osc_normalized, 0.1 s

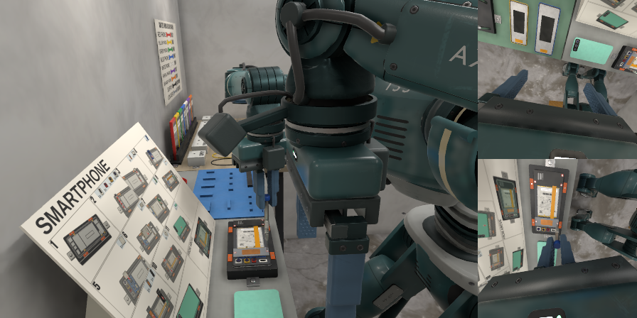R 325 20 962, 0 0 -100, -94 -33 0, 13. L 300 315 1051, 0 0 -100, 0 -100 0, 110. Base. Camera 368 562 1248, 1 -94 -35, -100 1 -5

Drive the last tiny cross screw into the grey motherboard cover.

[-0.002, -0.001, 0.000, -0.002, 0.004, -0.360, 1.00, 0.000, 0.000, 0.000, 0.000, 0.000, 0.000, -1.00, 0.000, 0.000, 0.000]
